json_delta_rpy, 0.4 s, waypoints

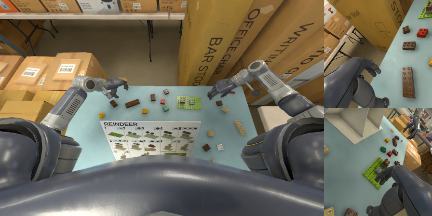R 449 -337 878, 0 1 -100, -12 99 1, 60, tips 15 9 124, 24 84 125, 7 84 125, -10 40 66, -21 39 59. L 472 250 891, 0 0 -100, -82 58 -1, 60, tips 15 -9 124, 24 -84 126, 6 -84 125, -10 -40 66, -22 -39 59. Base. Head 0 66. Camera 93 0 1508, 41 0 -91, 0 -100 0

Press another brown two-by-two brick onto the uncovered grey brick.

{"right": {"position": {"x": -2.3, "y": -51.5, "z": -37.8}, "rotation": {"roll": -0.5, "pitch": 0.1, "yaw": 3.2}, "thumb": {"thumb_x": 0.1, "thumb_y": -0.7, "thumb_z": -0.1}, "index": {"index_x": 0.0, "index_y": 0.5, "index_z": -0.1}, "middle": {"middle_x": -0.1, "middle_y": 0.9, "middle_z": -0.1}, "little": {"little_x": 0.5, "little_y": 0.1, "little_z": 0.1}}, "left": {"position": {"x": -0.1, "y": 0.1, "z": 0.0}, "thumb": {"thumb_x": 0.0, "thumb_y": -0.3, "thumb_z": 0.0}, "index": {"index_x": 0.0, "index_y": 0.5, "index_z": -0.1}, "middle": {"middle_x": -0.1, "middle_y": 0.1, "middle_z": -0.1}, "ring": {"ring_x": 0.0, "ring_y": 0.0, "ring_z": -0.6}, "little": {"little_x": 0.3, "little_y": 0.0, "little_z": 0.1}}}
